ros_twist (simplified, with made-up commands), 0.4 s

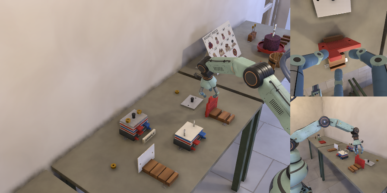R 613 -283 165, 0 -34 -94, -59 -76 27, 47, tips 0 -31 146, 27 16 146, -27 16 147. Base. Camera -99 1203 1269, 52 -64 -57, -78 -62 -2

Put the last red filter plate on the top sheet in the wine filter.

twist: {linear: {x: 0.000, y: -0.001, z: -0.067}, angular: {x: -0.02, y: 0.01, z: 0.02}}
gripper: {position: 0.031}
thumb: {thumb_x: 0.000, thumb_y: 0.010, thumb_z: 0.000}
index: {index_x: -0.009, index_y: -0.004, index_z: 0.000}
middle: {middle_x: 0.011, middle_y: -0.006, middle_z: 0.000}
cmd_vel: {linear: {x: 0.000, y: 0.000}, angular: {z: 0.000}}
